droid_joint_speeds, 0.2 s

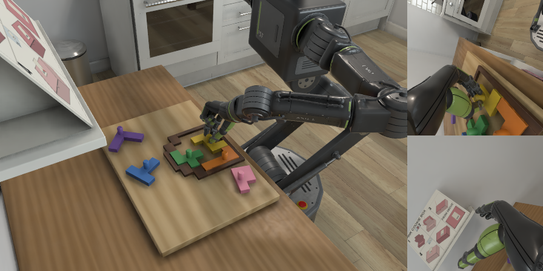R joints 129 25 -95 126 -148 80 14, 460 48 411, 60 80 6, 80 -59 -4, 96, tips 15 -12 123, 21 106 124, 4 106 125, -13 107 122, -28 104 102. L joints 110 87 -113 121 120 -49 -84, 396 273 56, 46 -8 -89, 11 99 -3, 9, tips 15 -31 124, 23 -54 125, 7 -57 126, -10 -37 63, -21 -39 55. Torso joints 286. Camera 679 983 719, -26 -71 -66, -94 34 1

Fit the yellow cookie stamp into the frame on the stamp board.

[0.00, 0.00, 0.00, 0.00, 0.00, 0.00, 0.00, 0.00, 0.000, 0.000, 0.000, 0.000, 0.000, 0.000, 0.000, 0.000, 0.000, 0.000, 0.000, 0.000, 0.000, 0.000, 0.000, 0.01, 0.01, 0.01, 0.00, 0.00, -0.02, 0.00, 0.89, 0.000, 0.026, 0.005, 0.000, -0.015, 0.005, 0.000, -0.020, 0.005, 0.000, 0.000, 0.000, 0.000, 0.000, 0.000, 0.000]
